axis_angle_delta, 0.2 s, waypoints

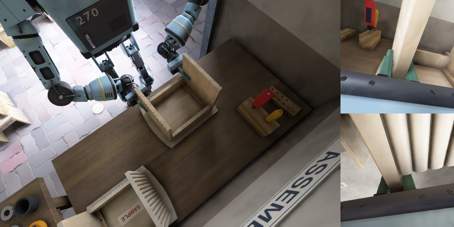R 467 -56 133, 98 4 21, -4 100 0, 18. L 458 208 131, 100 4 1, 4 -100 0, 18. Base. Camera 798 -108 880, -30 15 -94, 58 81 -6

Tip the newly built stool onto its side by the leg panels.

right position: 0.0 -0.1 0.0; rotation: 0.21 0.08 0.98 0.2; gripper: 0.1
left position: 0.0 0.0 0.0; rotation: 0.34 0.00 0.94 0.5; gripper: 0.0
base: 0.0 0.0 0.0
